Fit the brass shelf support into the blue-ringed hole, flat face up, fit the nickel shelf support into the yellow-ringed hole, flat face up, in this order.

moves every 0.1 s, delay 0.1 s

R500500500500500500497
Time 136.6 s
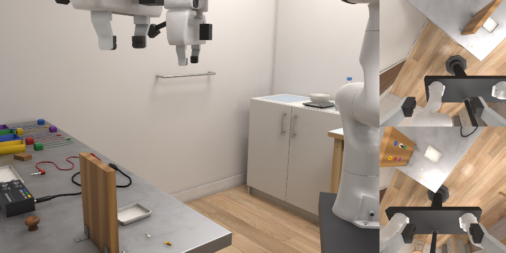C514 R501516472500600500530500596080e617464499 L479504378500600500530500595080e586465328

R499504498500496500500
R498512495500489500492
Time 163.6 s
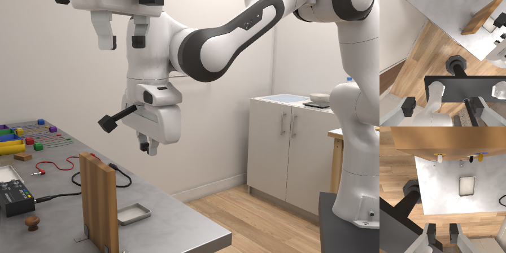C514 R478562443498600503442496581020e586477485 L479504378500600500530500595080e586465328

done
